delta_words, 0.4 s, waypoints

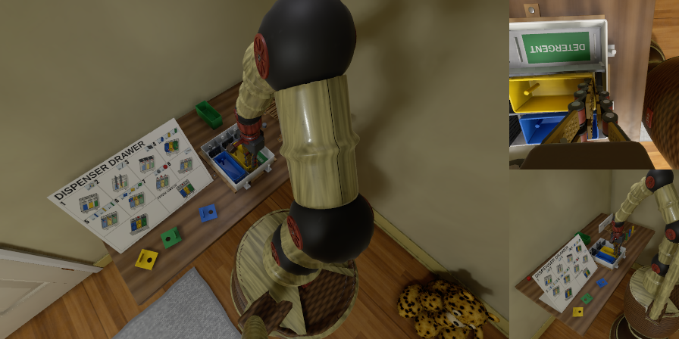R -7 778 463, 4 100 -4, 66 -6 -75, 2. Base. Camera 857, 0 87 49, 100 0 0

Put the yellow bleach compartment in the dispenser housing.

R right 2 down 5 near 3 tipaway 2 tipleft 1 close 2 B500500500
